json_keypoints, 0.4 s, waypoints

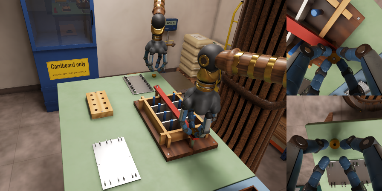R 311 -382 915, 0 0 -100, 76 65 0, 41, tips 0 -31 179, 30 0 179, 0 30 179, -30 0 179. L 419 243 960, 0 0 -100, -99 13 0, 21, tips 0 20 179, 21 0 179, 0 -21 178, -20 0 178. Base. Camera 829 722 1475, -32 -78 -53, -94 35 5
{"right": {"points": [311.2, -382.2, 1035.3, 287.8, -401.9, 915.3, 334.0, -362.0, 915.3], "thumb": [0.0, -30.7, 179.0], "index": [30.2, 0.2, 178.8], "middle": [0.0, 29.9, 178.6], "ring": [-29.7, 0.3, 178.6]}, "left": {"points": [419.9, 243.2, 1079.7, 398.8, 245.9, 959.8, 439.9, 240.6, 959.6], "thumb": [0.0, 19.8, 178.5], "index": [20.7, -0.1, 178.7], "middle": [0.0, -21.3, 178.5], "ring": [-20.5, 0.1, 178.2]}, "base": [0.0, 0.0, 0.000]}

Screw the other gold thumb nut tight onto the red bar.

{"right": {"points": [310.7, -381.8, 1025.2, 287.4, -401.6, 905.1, 333.9, -361.6, 905.2], "thumb": [0.0, -30.5, 178.8], "index": [30.1, 0.2, 178.5], "middle": [0.0, 30.2, 178.6], "ring": [-30.0, 0.3, 178.3]}, "left": {"points": [419.1, 243.4, 1080.6, 405.3, 245.3, 960.7, 431.7, 241.9, 960.5], "thumb": [0.0, 1.9, 168.5], "index": [-4.3, 0.9, 163.7], "middle": [0.2, 4.8, 162.5], "ring": [2.6, 1.1, 165.1]}}
